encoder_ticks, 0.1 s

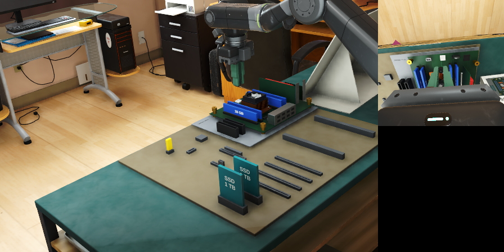R joints 4 67 28 0 85 -3, 786 -117 105, 0 0 -100, -2 -100 0, 11. Torso joints 475. Base. Camera -230 970 670, 69 -58 -43, -68 -73 -10
2095,2809,2366,2047,3018,2013,11,475,0,0,2048

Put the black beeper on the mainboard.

2100,2848,2342,2046,2999,2005,0,475,0,0,2048
